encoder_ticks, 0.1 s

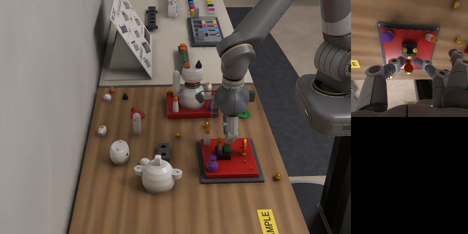R joints -29 14 5 115 -22 62 110, 445 234 104, 0 -6 -100, 0 -100 6, 21, tips 0 -22 174, 30 104 172, 0 22 177, -30 106 171. Torso joints 643. Base. Camera 647 1365 904, -3 -84 -54, -100 4 0
1719,2202,2102,3361,1797,2754,3298,21,0,-22,174,30,104,172,0,22,177,-30,106,171,643,0,0,2048

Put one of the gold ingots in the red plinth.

1719,2203,2102,3361,1797,2754,3298,25,0,-26,176,30,121,160,0,23,178,-30,119,161,643,0,0,2048
